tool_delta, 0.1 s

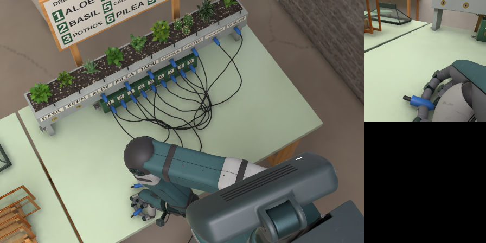R -164 1688 435, -49 81 -32, -57 -2 82, 2, tips 18 33 105, 21 57 107, 6 43 72. Base. Camera 1684, -1 91 42, 100 1 0

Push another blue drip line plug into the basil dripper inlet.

R511503486500502504498t502517492i501483489m500500497 B500500500
